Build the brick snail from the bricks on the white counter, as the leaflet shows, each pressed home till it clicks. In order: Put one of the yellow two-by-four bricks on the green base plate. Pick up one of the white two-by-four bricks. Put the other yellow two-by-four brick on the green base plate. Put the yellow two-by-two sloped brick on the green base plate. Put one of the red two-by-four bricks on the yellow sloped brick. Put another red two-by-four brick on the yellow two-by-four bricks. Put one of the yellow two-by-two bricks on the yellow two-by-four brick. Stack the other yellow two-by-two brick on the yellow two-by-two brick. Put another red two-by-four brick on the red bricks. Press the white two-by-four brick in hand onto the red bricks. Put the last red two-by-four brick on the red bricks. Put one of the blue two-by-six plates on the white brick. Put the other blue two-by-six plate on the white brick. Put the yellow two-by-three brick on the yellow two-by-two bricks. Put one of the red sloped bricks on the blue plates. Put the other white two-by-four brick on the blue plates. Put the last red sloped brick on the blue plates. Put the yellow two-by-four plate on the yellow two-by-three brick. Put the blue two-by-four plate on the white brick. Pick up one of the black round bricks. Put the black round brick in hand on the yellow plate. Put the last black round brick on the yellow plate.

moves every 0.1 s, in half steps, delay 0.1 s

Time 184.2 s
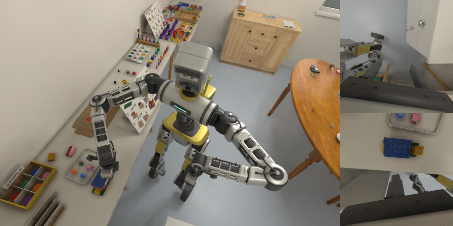C548 R448742346500600500495500600000e426686419 L547741343500600500451500413074e614672323

B542503567
B538502560
L500500502 B531502551
B524501539
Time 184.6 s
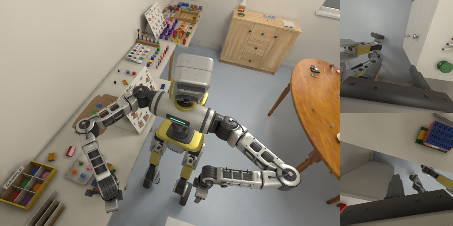C548 R458743313500600501476499597000e422686380 L556741330500600500469500405074e626672324

B515501525
R498500502
R498500504 L498500502
hold
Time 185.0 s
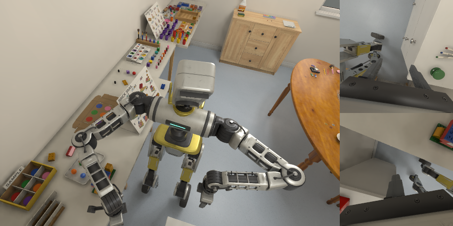C548 R462743303499600501470499595000e423686363 L560742326500600500475500403074e631672325

hold
L500500498
hold
hold
R485498511500500500540
